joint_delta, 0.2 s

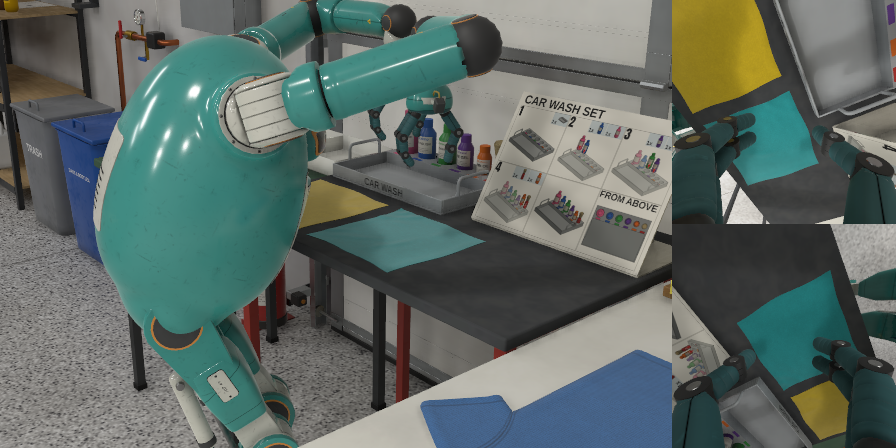R joints 122 43 -81 108 106 -84 -90, 399 1 991, 1 0 -100, -100 1 -1, 63, tips 0 -40 146, 12 39 147, -12 39 147. L joints 100 79 -65 124 -77 92 69, 400 215 989, 1 0 -100, 100 -1 1, 62, tips 0 40 146, 12 -39 146, -12 -39 147. Torso joints 438. Base. Camera -134 -1624 1468, 20 92 -34, 98 -21 -1

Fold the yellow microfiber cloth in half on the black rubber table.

R500500500502499500501499t500500500i500500500m500500500 L500500500501500500501501t500500500i500500500m500499500 B479520567
